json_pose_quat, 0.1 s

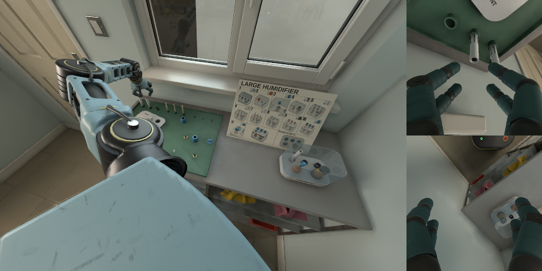R 431 -197 348, 0 0 -100, 0 100 0, 112, tips 19 -66 131, 19 66 131, -19 66 131, -19 -66 131. L 226 848 128, 16 44 -89, -94 34 0, 38, tips 18 27 131, 19 -27 131, -19 -27 131, -19 27 131. Base. Head 54 52. Camera 96 62 617, 36 50 -79, 81 -59 0
{"right": {"position": [0.431, -0.197, 0.348], "rotation": [0.000, 0.001, 1.000, 0.000], "gripper": 0.112, "thumb": [0.019, -0.066, 0.131], "index": [0.019, 0.066, 0.131], "middle": [-0.019, 0.066, 0.131], "ring": [-0.019, -0.066, 0.131]}, "left": {"position": [0.226, 0.848, 0.128], "rotation": [0.196, -0.558, 0.794, 0.138], "gripper": 0.038, "thumb": [0.018, 0.027, 0.131], "index": [0.019, -0.027, 0.131], "middle": [-0.019, -0.027, 0.131], "ring": [-0.019, 0.027, 0.131]}, "base": [0.000, 0.000, 0.000], "head": [0.941, 0.907]}

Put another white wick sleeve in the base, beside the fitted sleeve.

{"right": {"position": [0.431, -0.197, 0.347], "rotation": [0.000, 0.001, 1.000, 0.001]}, "left": {"position": [0.231, 0.860, 0.105], "rotation": [0.197, -0.558, 0.794, 0.139], "gripper": 0.029, "thumb": [0.018, 0.022, 0.131], "index": [0.019, -0.022, 0.131], "middle": [-0.019, -0.022, 0.131], "ring": [-0.019, 0.022, 0.131]}}
